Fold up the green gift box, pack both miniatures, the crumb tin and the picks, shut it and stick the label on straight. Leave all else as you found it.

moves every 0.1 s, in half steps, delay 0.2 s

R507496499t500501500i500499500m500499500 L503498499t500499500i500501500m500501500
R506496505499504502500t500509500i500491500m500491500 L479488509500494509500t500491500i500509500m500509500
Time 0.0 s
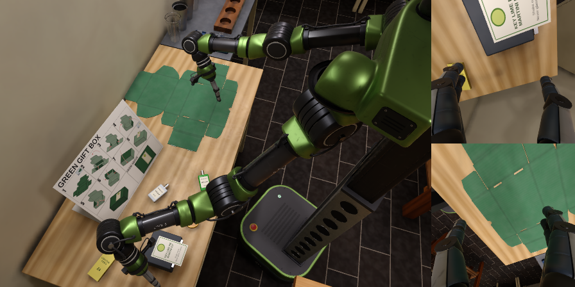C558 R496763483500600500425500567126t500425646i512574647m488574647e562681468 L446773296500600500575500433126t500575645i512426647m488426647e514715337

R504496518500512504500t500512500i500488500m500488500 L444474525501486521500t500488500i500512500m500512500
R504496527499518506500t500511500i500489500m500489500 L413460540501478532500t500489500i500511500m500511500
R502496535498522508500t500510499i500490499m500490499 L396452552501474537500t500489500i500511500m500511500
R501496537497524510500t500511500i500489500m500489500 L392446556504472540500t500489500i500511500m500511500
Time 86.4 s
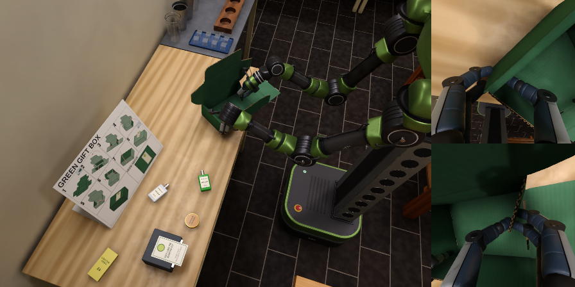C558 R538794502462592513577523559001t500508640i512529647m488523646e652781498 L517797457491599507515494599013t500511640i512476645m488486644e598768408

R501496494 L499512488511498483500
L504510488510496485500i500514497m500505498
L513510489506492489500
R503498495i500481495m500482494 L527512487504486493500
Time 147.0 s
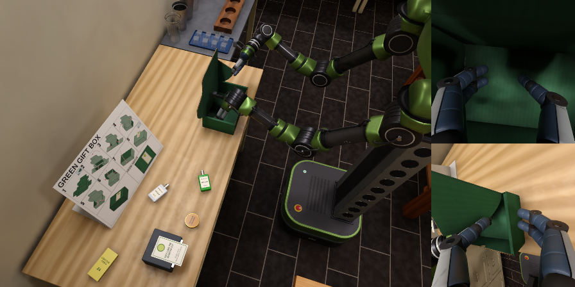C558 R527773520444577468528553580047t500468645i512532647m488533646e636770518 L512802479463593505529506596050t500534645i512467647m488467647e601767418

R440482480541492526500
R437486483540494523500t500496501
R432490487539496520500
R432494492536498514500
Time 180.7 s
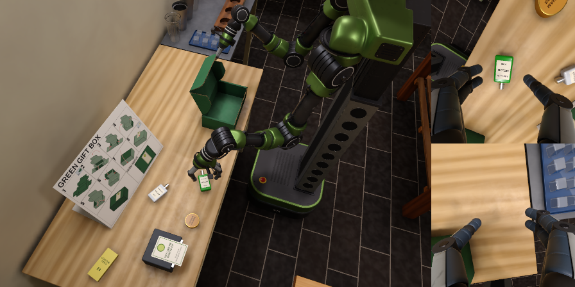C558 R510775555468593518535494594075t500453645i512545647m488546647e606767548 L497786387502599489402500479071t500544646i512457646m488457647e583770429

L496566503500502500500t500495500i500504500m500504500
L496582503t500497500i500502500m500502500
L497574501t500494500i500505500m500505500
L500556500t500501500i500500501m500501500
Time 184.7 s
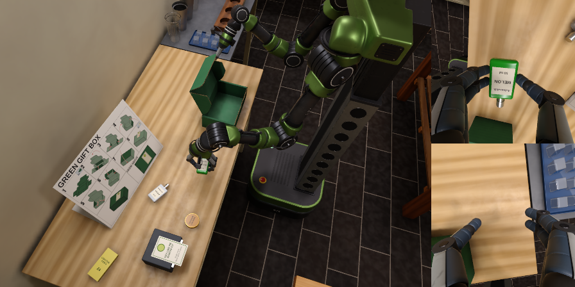C558 R510775555469593518535494594075t500453645i512545647m488546647e606767548 L495783400507600494402508520041t500529645i512471647m488471647e578769428

L576448619520532501500
L575454620515530501500
L575458623513530500500
L571464627512530499500
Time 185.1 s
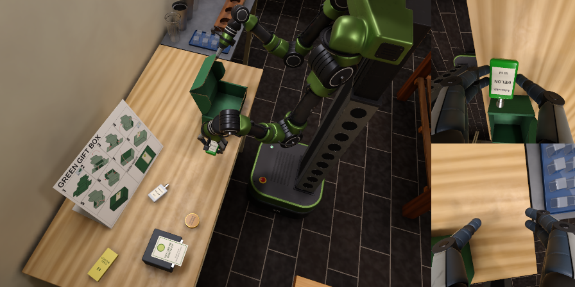C558 R510775555469593518535494594075t500453645i512545647m488546647e606767548 L506775419505600504408503539041t500529645i512471647m488471647e584770431

L565470631509530500500
L555480637506532501500
L546492641504532502500
L532502646500532504500
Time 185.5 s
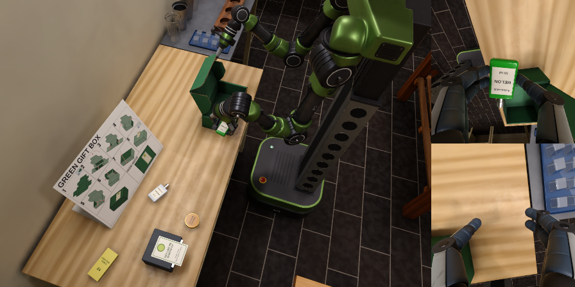C558 R510775555469593518535494594075t500453645i512545647m488546647e605767548 L516769439505600508416500554041t500529645i512471647m488471647e590771435

L520512648496532507500
L510522650493532510500
L503530649489532512500
L500536647487530516500
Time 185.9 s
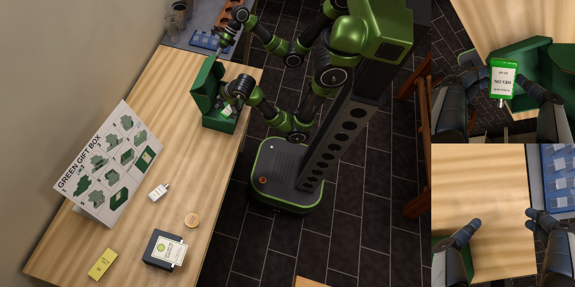C558 R510775555469593518535494594075t500453645i512545647m488546647e605767548 L521770462504600505428499569041t500529645i512471647m488471647e595772438

L498542641486530518500
L500548617487526516500
L501558589491520513500
L502566553
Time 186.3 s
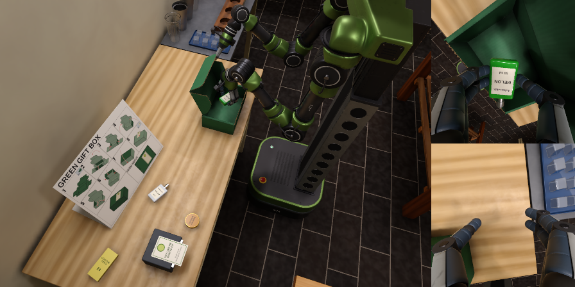C558 R510775555469593518535494594075t500453645i512545647m488546647e605767548 L520776485497600497441500580041t500529645i512471647m488471647e594771440

L503574524
L503578508
L502578501501500503500
L503570499
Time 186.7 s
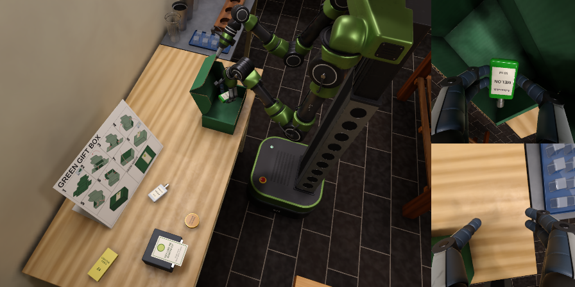C558 R510775555468593518535494594075t500453645i512545647m488546647e606767548 L520786494492599494446501584041t500529645i512471647m488471647e596772440

L501560498
L501550498
L501540498
L503526499
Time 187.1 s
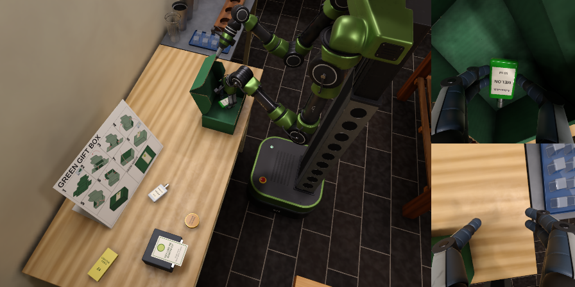C558 R510775555468593518535494594075t500453645i512545647m488546647e606767548 L520798494491599494446501584041t500529645i512471647m488471647e601772436

hold
hold
hold
hold
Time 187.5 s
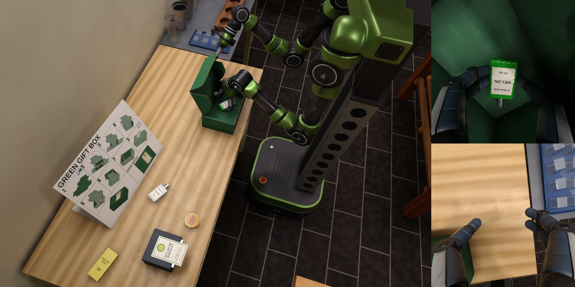C558 R510775555468593518535494594075t500453645i512545647m488546647e605767548 L520802494491599494446500584041t500529645i512471647m488471647e602772435

Lt500493498i500507498m500507498
Lt500501500i500501500m500501500
Lt500501500i500498500m500498500
Lt500502500i500497500m500497500
Lt500503500i500496500m500496500
Lt500506500i500494500m500494500
hold
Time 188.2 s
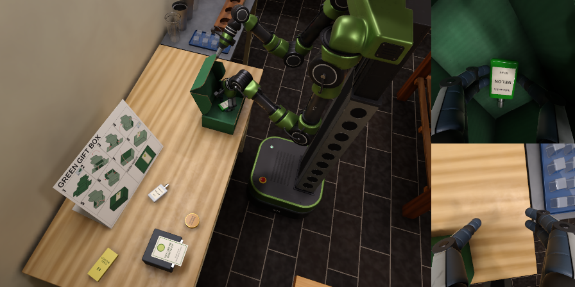C558 R510775555468593518535494594075t500453645i512545647m488546647e605767548 L520802494491599494446500584045t500531645i512469647m488469647e603772435

hold
hold
hold
hold
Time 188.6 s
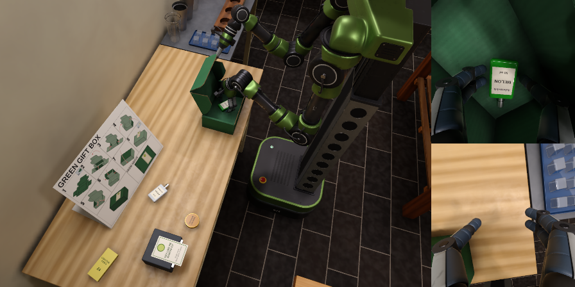C558 R510775555468593518535494594075t500453645i512545647m488546647e605767548 L520802494491599494446500584056t500537645i512464647m488464647e603772435

hold
L503490499t500501500
L503472499
L500444500
L500418500
L500400500
L503390499
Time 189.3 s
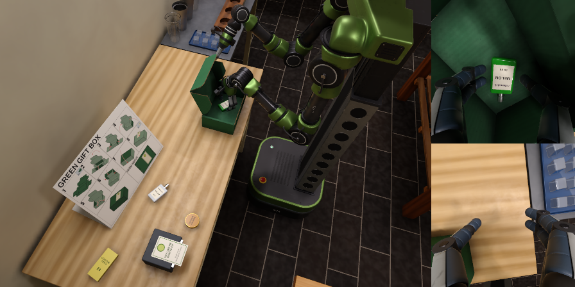C558 R510775555468593518535494594075t500453645i512545647m488546647e605767548 L520797494491599494446500584057t500537645i512463647m488464647e602772436

L501398476501500498500
L500420435502498496500
L498440395503498495500
L500452371
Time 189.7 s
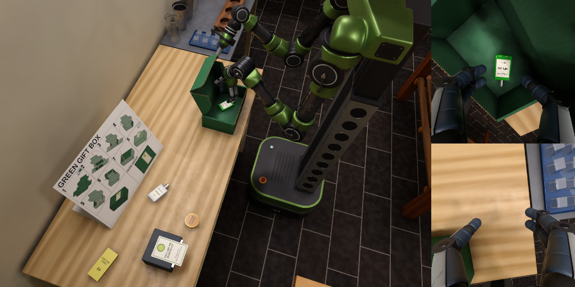C558 R510775555468593518535494594075t500453645i512545647m488546647e605767548 L520780492491599495446500584057t500538645i512463647m488463647e595772440

L500458362504500497500
L501462360
L496468360501502503500
L492472360498502504500
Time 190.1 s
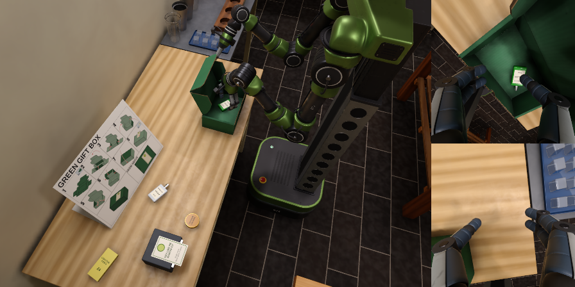C558 R510775555468593518534494594075t500453645i512545647m488546647e606767548 L519772472493600497445499584057t500538645i512463647m488463647e596772439

L480480361497504505500
L469488362496504507500
L455496366496502507500
L443504371498500508500
